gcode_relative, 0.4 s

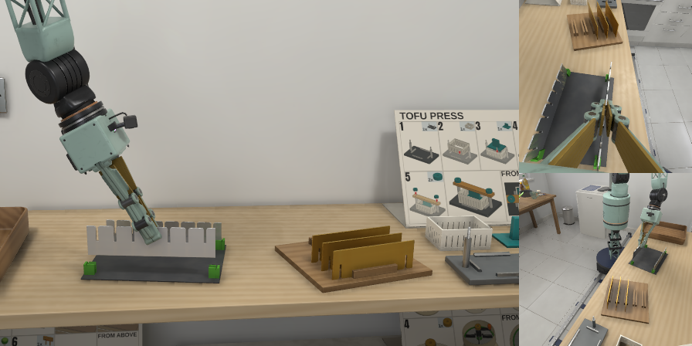R 31 -769 98, -33 -35 -88, -74 67 1, 2. Base. Camera -1032 -111 553, 72 -64 -26, -66 -75 2

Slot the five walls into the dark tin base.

G91 G1 X0.1 Y0.2 Z-1.7 A0.0 B0.0 C0.0 S0.0
